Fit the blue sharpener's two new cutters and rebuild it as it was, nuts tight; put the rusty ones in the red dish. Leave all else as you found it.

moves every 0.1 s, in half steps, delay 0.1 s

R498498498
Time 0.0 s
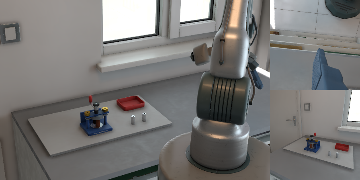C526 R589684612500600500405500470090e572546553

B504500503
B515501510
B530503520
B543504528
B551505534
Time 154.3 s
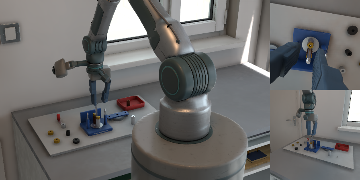C526 R459716654499600500406499465025e491574606

R479498537490474522500
R478496541487472526500
R482496529490478520500
R491496515496488511500
hold
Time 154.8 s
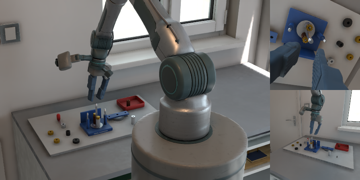C526 R453716663483598489417479448025e495580613

hold
hold
hold
R500518498
R500540498498500500500
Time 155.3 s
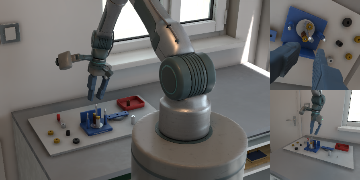C526 R453716663482598489418479447025e495580614

R500560498
R502568498
R502562498
R503548496
R502528498
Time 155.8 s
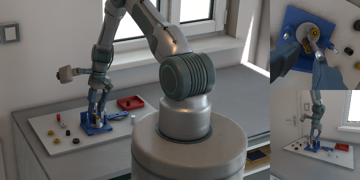C526 R453732662483598487418479447025e493591619

R504512501
hold
hold
hold
R502498498500500500482
hold
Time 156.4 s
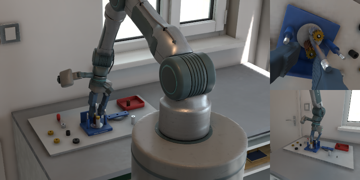C526 R454735663482598488418479447025e492595620

hold
hold
hold
hold
R500476498
R500450498
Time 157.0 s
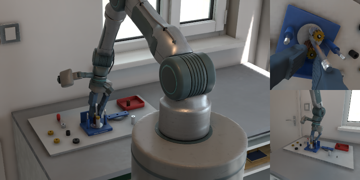C526 R454735663482598488418479447014e493595620

R500420498
R503406496
R502424498
R500456498
R500484498500500500500
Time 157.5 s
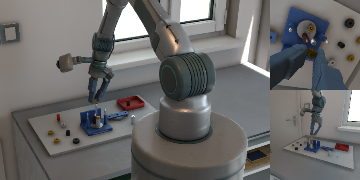C526 R454717663482598488418479447014e495581615

R502494498
R520498502
R541496508
R571496514500498500500
R594498518500496500500
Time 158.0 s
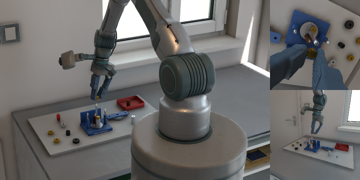C526 R458716664482598489418479447014e498580615

R604502520500496500500
R604508522498496498500
R604536522498494498500
R598564521500494498500
R579570515
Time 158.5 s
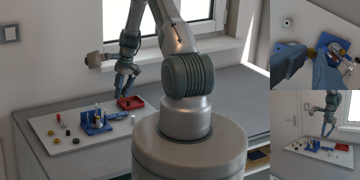C526 R484719670482598487420478444014e512580621

R555554511
R528528503
R509508498
hold
R498496498500498500500
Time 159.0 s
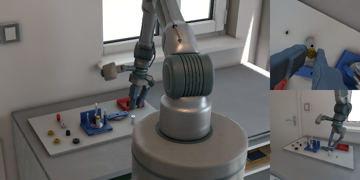C526 R497731673483598487421479443014e519589627

hold
hold
hold
R499498496
R495506495
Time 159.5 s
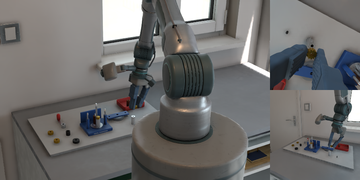C526 R497731673483598487421479442014e519589627

R487522491
R485534493
R489538496
R496530497
R501518496
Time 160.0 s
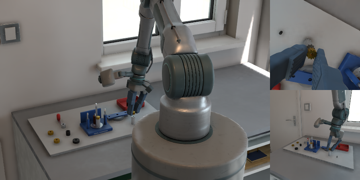C526 R494739672483598487421479442014e517594629

hold
hold
R498498498
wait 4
R499496496
hold
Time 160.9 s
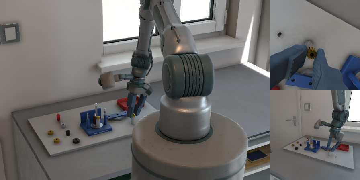C526 R494740672483598487421479442014e517596629

hold
R498498498
hold
R498498498500500500510
hold
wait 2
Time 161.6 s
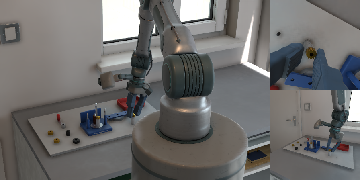C526 R494740672483598487421479442024e517596629

hold
R499496496
R497494495
R497484495
R499472496
R501454496
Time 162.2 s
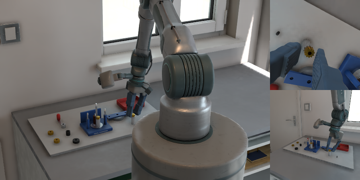C526 R494739671483598487421479442024e516595629

R496440497
R481434494502500498500
R462434488505500495500
R434436481506500491500
R413442477506500489500
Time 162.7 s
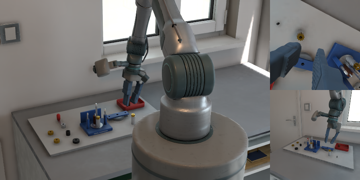C526 R488723670485598489421482442024e514583623

R403460475508500489500
R405478475508500489500
R405490475508498489500
R409494478508498489500
R426496482508500491500
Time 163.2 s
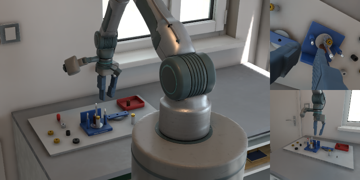C526 R463716664496600497420495441024e497577613

R450498486505500495500
R475498493
R494498497
hold
hold
